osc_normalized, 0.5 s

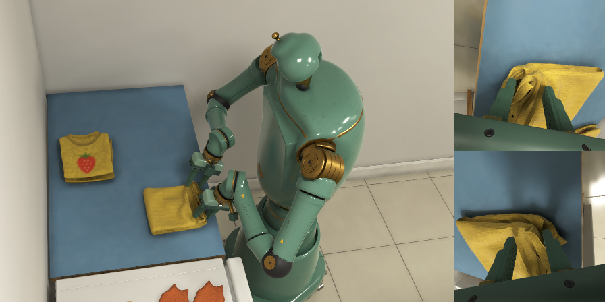R 379 -28 45, 43 16 -89, -90 2 -43, 37. L 377 108 43, 45 -10 -89, 89 8 45, 38. Base. Camera 694 1223 1620, -22 -65 -73, -97 21 10

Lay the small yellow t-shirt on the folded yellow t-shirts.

[-0.031, 0.001, 0.070, -0.020, 0.232, 0.030, -0.01, -0.032, 0.000, 0.073, -0.009, 0.233, -0.030, 0.00, 0.000, 0.000, 0.000]
